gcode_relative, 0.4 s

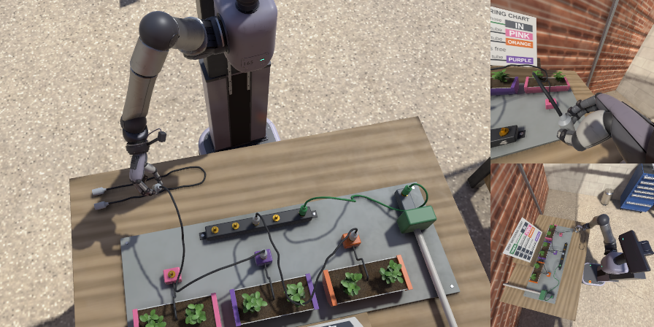R 409 -389 1027, 43 41 -81, 68 -73 -1, 15, tips 13 23 104, 19 51 105, 5 52 104, -8 36 47. Base. Camera 997 -300 2263, -42 13 -90, 30 95 0

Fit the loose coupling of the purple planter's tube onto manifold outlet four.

G91 G1 X42.2 Y53.4 Z-54.0 A10.0 B-10.9 C-0.1 S0.7
M100 (thumb) -0.6 0.3 -0.1
M100 (index) 0.7 1.6 1.1
M100 (middle) -0.2 0.1 0.4
